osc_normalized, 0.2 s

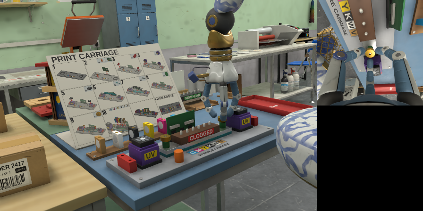R 396 89 59, 0 1 -100, 76 -65 0, 30, tips 0 -23 147, 20 11 147, -19 11 146. Base. Camera -181 703 304, 80 -55 -24, -59 -81 -8

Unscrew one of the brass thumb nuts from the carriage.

[0.000, 0.000, 0.000, 0.002, 0.002, -0.628, 0.59, 0.000, 0.000, 0.000, 0.000, 0.000, 0.000, 0.000, 0.000, 0.000, 0.000, 0.000, 0.000]
